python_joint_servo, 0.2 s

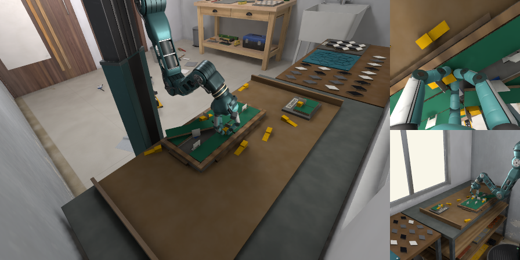R joints 39 15 112 21 -91 146, 426 -245 52, 2 -9 -100, -100 0 -2, 10, tips 0 -18 151, 5 3 151, -15 9 151. Torso joints 635. Base. Camera 520 -842 563, -26 72 -64, 96 28 -7
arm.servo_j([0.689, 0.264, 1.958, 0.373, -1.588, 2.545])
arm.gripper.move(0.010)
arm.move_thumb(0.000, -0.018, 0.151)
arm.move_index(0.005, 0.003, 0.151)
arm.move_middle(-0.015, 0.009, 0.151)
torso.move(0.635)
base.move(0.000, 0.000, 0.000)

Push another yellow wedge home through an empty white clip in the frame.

arm.servo_j([0.678, 0.257, 1.955, 0.366, -1.576, 2.550])
arm.gripper.move(0.000)
arm.move_thumb(-0.001, -0.007, 0.146)
arm.move_index(-0.002, -0.001, 0.147)
arm.move_middle(-0.005, -0.002, 0.145)
base.move(0.000, 0.000, -0.001)
